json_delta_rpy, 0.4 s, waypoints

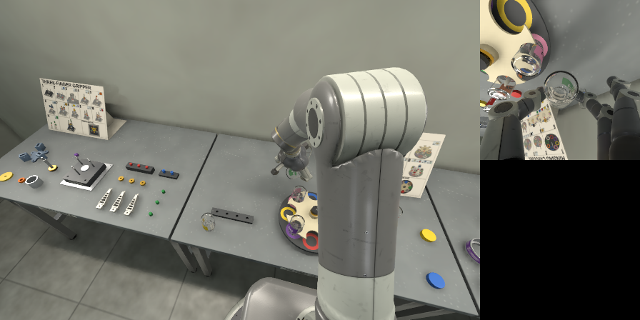R 608 83 172, 31 -26 -91, 69 72 3, 45, tips 0 -36 175, 30 94 177, 0 33 178, -30 95 176. Base. Camera 16 176 854, 64 17 -75, 25 -97 0

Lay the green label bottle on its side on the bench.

{"arm": {"position": {"x": 35.0, "y": 81.0, "z": -77.8}, "rotation": {"roll": -5.8, "pitch": -13.7, "yaw": -21.0}, "grip": 0.20, "thumb": {"thumb_x": 0.0, "thumb_y": 15.0, "thumb_z": -3.6}, "index": {"index_x": 0.0, "index_y": -0.1, "index_z": 0.1}, "middle": {"middle_x": 0.0, "middle_y": -22.3, "middle_z": -6.6}, "ring": {"ring_x": 0.0, "ring_y": -0.3, "ring_z": 0.2}}}
